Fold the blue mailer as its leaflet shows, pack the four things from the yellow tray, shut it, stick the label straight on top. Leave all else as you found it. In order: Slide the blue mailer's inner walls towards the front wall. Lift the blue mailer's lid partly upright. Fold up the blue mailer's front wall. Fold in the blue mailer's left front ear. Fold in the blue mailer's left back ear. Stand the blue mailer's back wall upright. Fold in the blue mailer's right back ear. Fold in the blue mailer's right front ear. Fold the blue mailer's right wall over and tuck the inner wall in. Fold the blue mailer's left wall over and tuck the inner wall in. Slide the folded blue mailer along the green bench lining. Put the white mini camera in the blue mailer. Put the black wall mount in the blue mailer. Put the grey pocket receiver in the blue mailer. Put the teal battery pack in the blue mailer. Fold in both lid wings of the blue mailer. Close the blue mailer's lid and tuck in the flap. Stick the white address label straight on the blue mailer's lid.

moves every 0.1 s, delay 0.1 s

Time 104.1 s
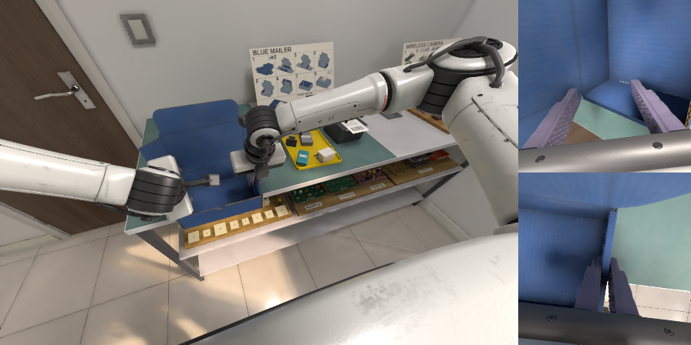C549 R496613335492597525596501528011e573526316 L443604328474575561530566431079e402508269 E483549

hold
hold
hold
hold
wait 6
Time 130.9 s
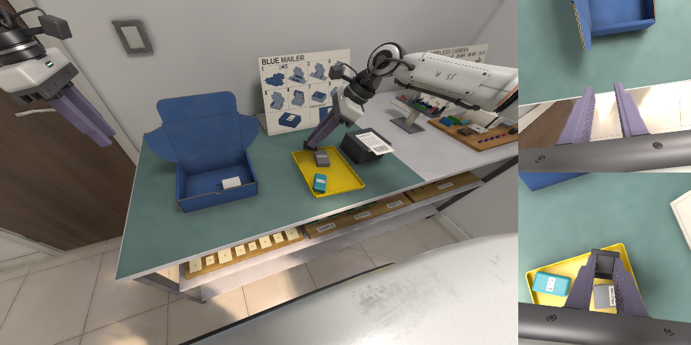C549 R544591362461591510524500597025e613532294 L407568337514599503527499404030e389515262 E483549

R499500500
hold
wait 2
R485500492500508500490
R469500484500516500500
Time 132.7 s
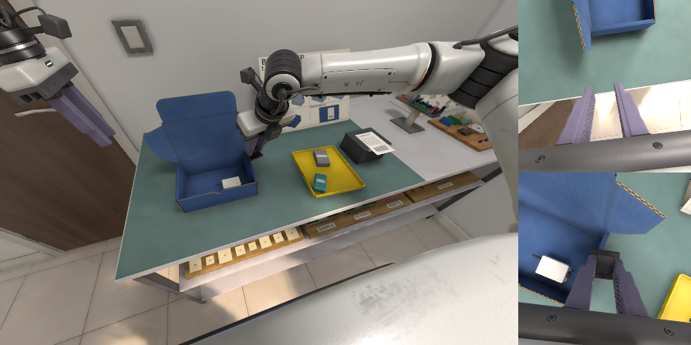C549 R494591351481592535588500548025e580522313 L407567336514599503527499404030e389515262 E483549

R470516502501513501500e459502506
R481531502500508501500
R491543502500504501500
R498547500
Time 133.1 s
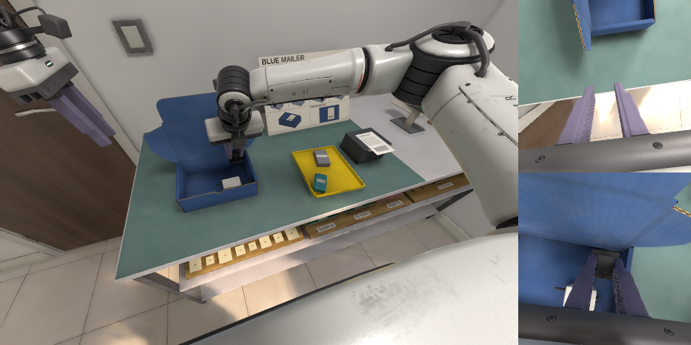C549 R480600352489591539596500528025e560527318 L407567336514599503527499404030e389515262 E483549

R500533499
R500516500
R500508500
R500505500500501499510
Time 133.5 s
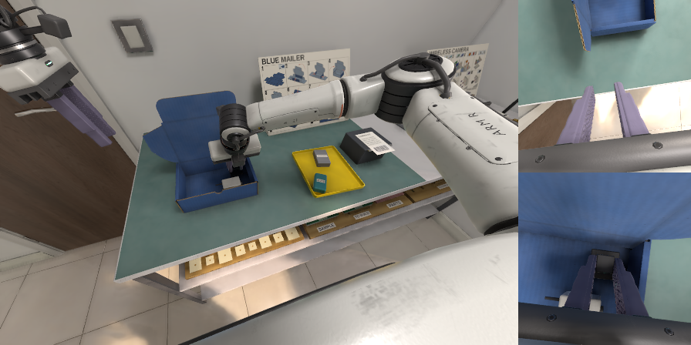C549 R480613352488591539596501528025e560532318 L407567337514599503527499404030e389515262 E483549

R501502500500501499508
R500500500500500500500
R500500500
R500497500
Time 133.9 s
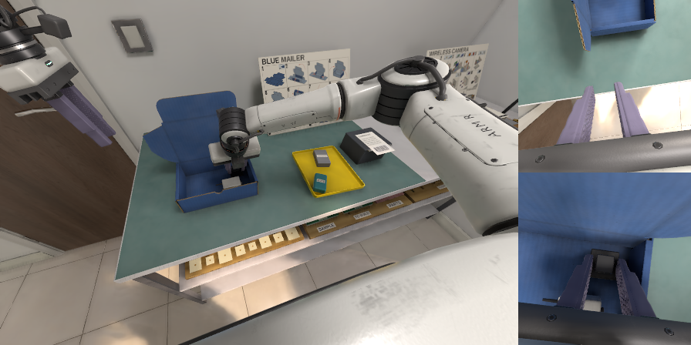C549 R479614352489591539596500527034e559532318 L407567336514599503527499404030e389515262 E483549

R500478500
R502459500
R510453499e514473496
R521459498499502500536
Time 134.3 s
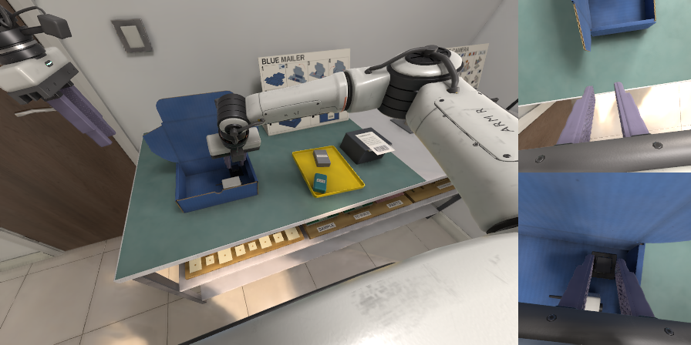C549 R480602352489591539596500527033e563524317 L407567336514599503527499404030e389515262 E483549

R534474497498504500500
R545488497497505499500
R550497497496505499500
R550500498497505499500
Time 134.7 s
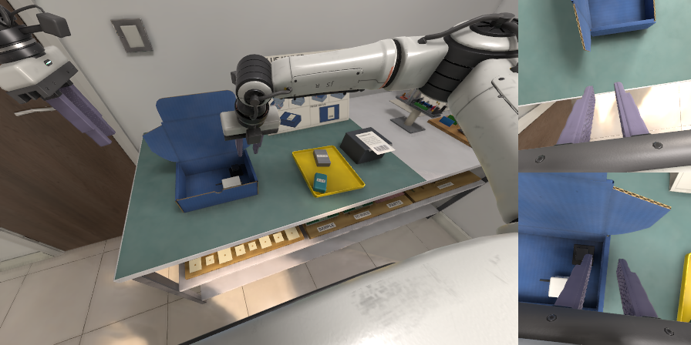C549 R494592351491592538597501522049e574521315 L407567336514599503527499404030e389515262 E483549

R550503501497505499500
R550503505497505499500e539502484
R550504509497505499500
R548504514497506499500
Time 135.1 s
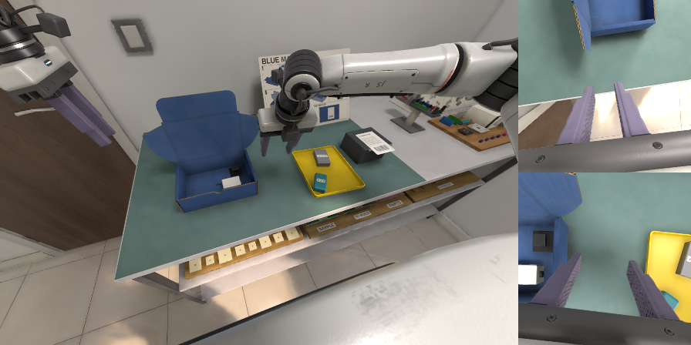C549 R519593351494594534599501514069e597523306 L407567337514599503527499404030e389515262 E483549

R547505517497506499500
R547505519497505499500
R547505519497505499500
R547504519497505499500e518504486
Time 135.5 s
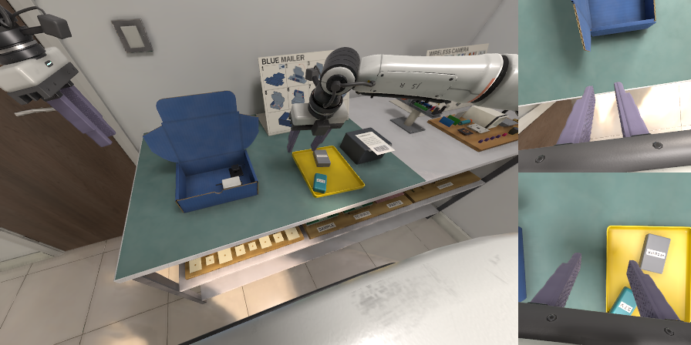C549 R540595358497596530600501506069e607527299 L407567336514599503527499404030e389515262 E483549

R546504519498505499500e514502488
R543504518498505499500e511502490
R527503511
hold
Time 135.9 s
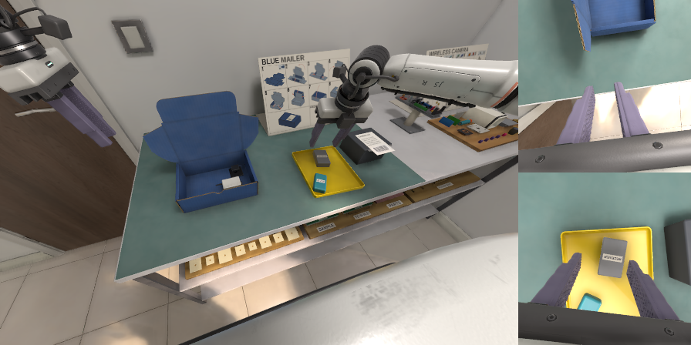C549 R560597365500597526600500499069e612528294 L407568336514599503527499404030e389515261 E483549

hold
hold
hold
hold
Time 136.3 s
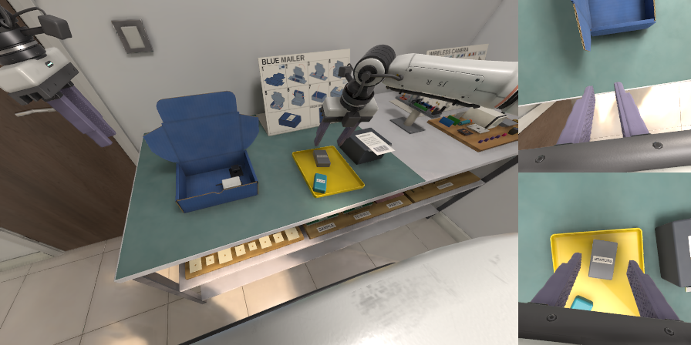C549 R560597365500597526600500499069e612528294 L407567336514599503527499404030e389515261 E483549

R499516501
R498532502
R499539502
R500536501
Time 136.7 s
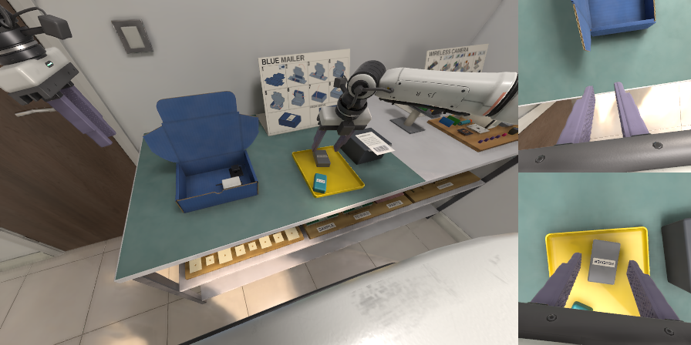C549 R560608366500597526600500499069e611531296 L407567336514599503527499404030e389515261 E483549

R500525500
R500513500
R500505500
hold
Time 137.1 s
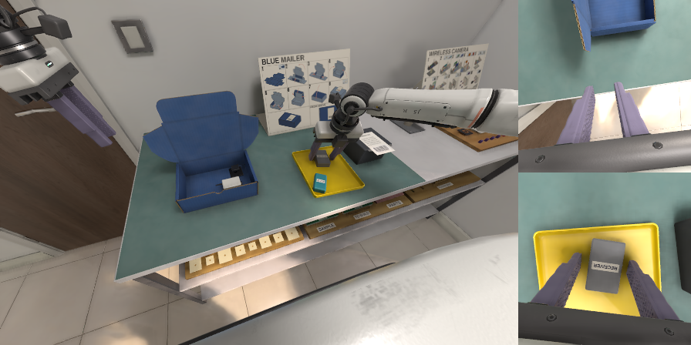C549 R560616366500597526600500499069e611534296 L407567336514599503527499404030e389515261 E483549

hold
R500500500500500500473
hold
hold
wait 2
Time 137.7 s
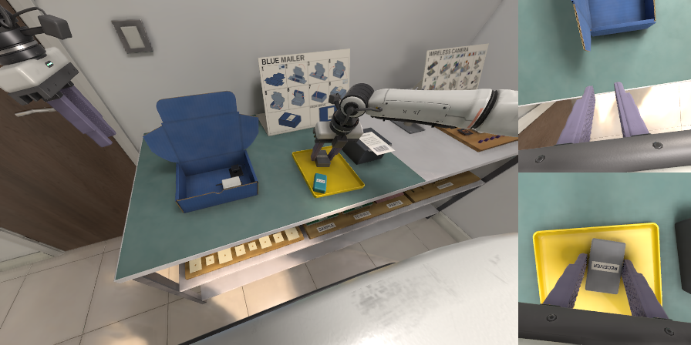C549 R560616366500597526600500499047e611534296 L407567336514599503527499404030e389515261 E483549

hold
R500496500
R500491500
R500480500
R500467500
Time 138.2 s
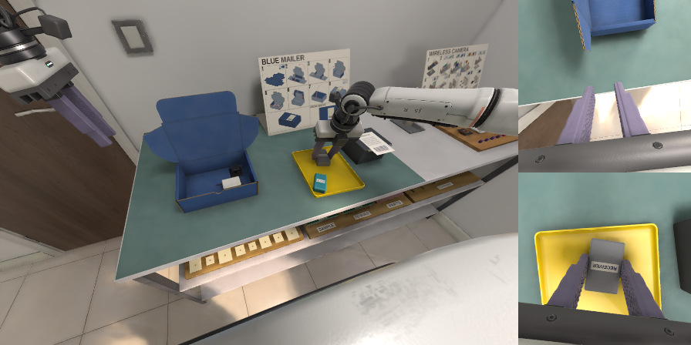C549 R560613366500597526600500499047e611532296 L407567336514599503527499404030e389515261 E483549

R500458500e502487497
R500456499e500484498
R500466500
R500484500
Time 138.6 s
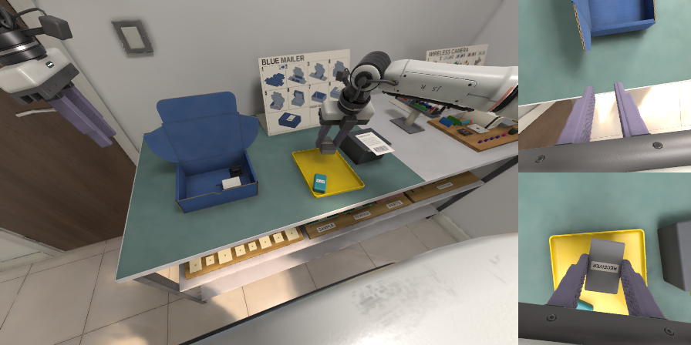C549 R560595366500596527600500499047e612527295 L407568336514599503527499404030e389515262 E483549

hold
hold
hold
R479500491500499500490
